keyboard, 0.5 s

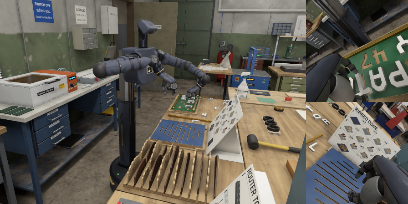R 111 382 1297, 0 100 0, 98 0 -21, 19, tips 15 23 125, 15 71 125, 6 44 74, -10 40 66, -21 39 59. L 344 585 1788, -2 100 -1, 100 2 -2, 35, tips 15 -11 124, 15 -78 125, 6 -45 63, -10 -42 56, -22 -41 51. Base. Camera 653, 1 32 95, 100 -2 0

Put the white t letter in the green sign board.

L> a9 f13 s8 e13 x15
